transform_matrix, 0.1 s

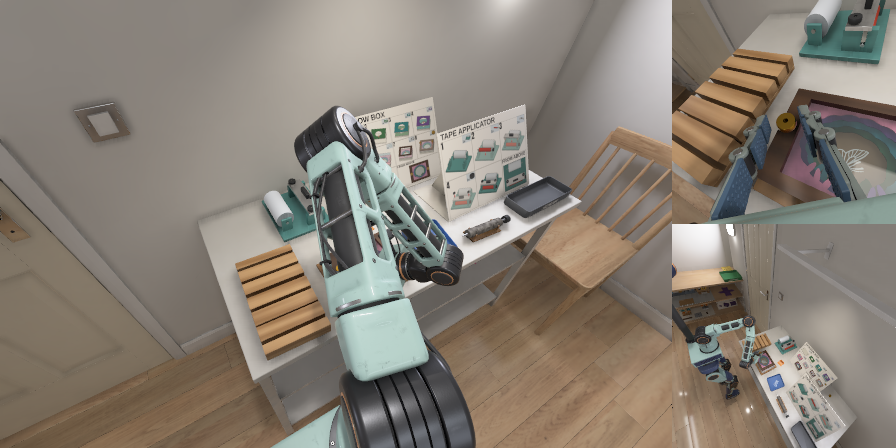R 415 -160 87, 68 46 -56, 56 -83 0, 40. Base. Head -29 46. Camera -9 96 767, 61 -33 -72, -48 -88 0
matrix: 0.463 0.564 0.683 0.415 0.320 -0.825 0.465 -0.160 0.826 0.004 -0.563 0.087; gripper: 0.040
base: 0.000 0.000 0.000
head: -0.500 0.799

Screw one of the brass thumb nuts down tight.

matrix: 0.608 0.568 0.555 0.418 0.419 -0.823 0.384 -0.158 0.675 -0.001 -0.738 0.096
